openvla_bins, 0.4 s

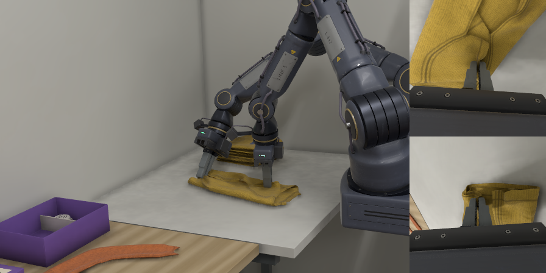R -7 108 1942, -34 92 -18, 58 36 73, 4. L 169 121 1831, 9 90 42, 23 -43 88, 4. Base. Camera 1362, -5 -97 -23

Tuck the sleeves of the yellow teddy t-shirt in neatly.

125 127 124 128 128 127 32 129 126 134 128 128 128 69 128 128 128
